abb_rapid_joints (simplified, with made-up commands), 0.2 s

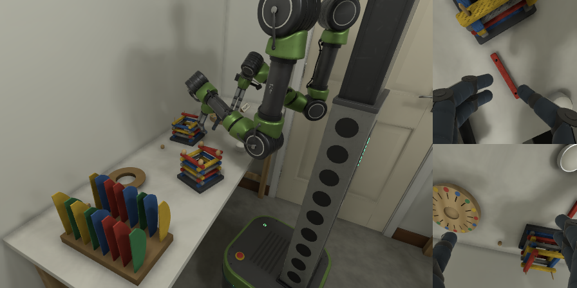R joints -39 -6 133 -55 -110 -101, 410 -96 972, 30 0 -95, -45 88 -14, 125, tips 0 -72 145, 12 71 146, -12 70 146. L joints -6 -4 120 46 -113 92, 413 105 894, 11 -7 -99, -36 -93 3, 30, tips 0 24 146, 12 -23 147, -12 -23 147. Torso joints 635. Base. Camera -204 877 1381, 52 -70 -50, -78 -62 5
T_ROB_R: MoveAbsJ [-39.1,-5.8,132.8,-54.9,-110.2,-101.4], v10, fine, tool0;
T_ROB_R: g_MoveTo 125.1;
T_ROB_R: Set_thumb [0.0,-71.6,145.4];
T_ROB_R: Set_index [11.5,70.8,146.5];
T_ROB_R: Set_middle [-11.5,70.4,146.4];
T_ROB_L: MoveAbsJ [-5.9,-4.4,120.1,46.2,-113.0,92.4], v10, fine, tool0;
T_ROB_L: g_MoveTo 30.3;
T_ROB_L: Set_thumb [0.0,24.4,145.7];
T_ROB_L: Set_index [11.5,-23.2,146.6];
T_ROB_L: Set_middle [-11.5,-22.8,146.8];
Set_torso [634.6];
Set_base [0.0,0.0,0.0];

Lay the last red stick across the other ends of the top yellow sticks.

T_ROB_R: MoveAbsJ [-39.2,-5.8,132.9,-55.0,-110.3,-101.4], v10, fine, tool0;
T_ROB_R: Set_thumb [0.0,-72.0,145.5];
T_ROB_R: Set_index [11.5,70.4,146.2];
T_ROB_R: Set_middle [-11.5,70.5,146.3];
T_ROB_L: MoveAbsJ [-7.6,-6.2,117.5,40.8,-100.5,110.7], v150, fine, tool0;
T_ROB_L: g_MoveTo 30.0;
T_ROB_L: Set_thumb [0.0,24.5,145.8];
T_ROB_L: Set_index [11.5,-22.9,146.3];
T_ROB_L: Set_middle [-11.5,-22.4,146.5];
Set_base [0.1,0.0,0.0];
